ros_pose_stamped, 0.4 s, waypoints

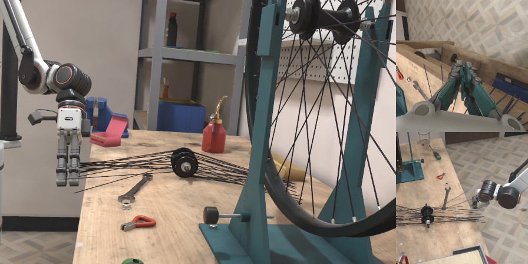R 562 -29 -5, 40 -35 -85, -57 63 -53, 5. Camera 1303 -672 275, -52 84 -15, 84 54 10
pose: {position: {x: 0.5622, y: -0.0288, z: -0.0051}, orientation: {x: -0.353, y: 0.894, z: -0.244, w: 0.127}}
gripper: {position: 0.0049}

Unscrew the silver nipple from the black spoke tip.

pose: {position: {x: 0.5627, y: -0.0278, z: -0.0047}, orientation: {x: -0.341, y: 0.888, z: -0.274, w: 0.142}}
gripper: {position: 0.0199}
